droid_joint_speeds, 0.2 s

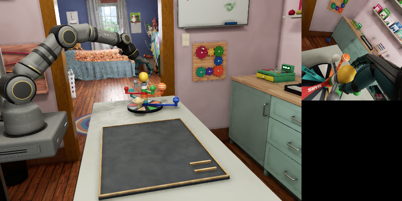R joints -37 43 3 60 -23 45 36, 561 359 185, 0 0 -100, 97 24 0, 53, tips 13 6 105, 16 72 106, 3 71 105. Torso joints 558. Base. Camera 406 -877 421, 14 95 -29, 99 -16 -5

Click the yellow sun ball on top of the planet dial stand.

[0.03, -0.05, 0.05, -0.24, 0.06, 0.28, -0.13, 0.11, 0.000, -0.024, 0.000, 0.005, 0.039, 0.000, 0.000, 0.044, 0.000, 0.000, 0.000, 0.000, 0.00]
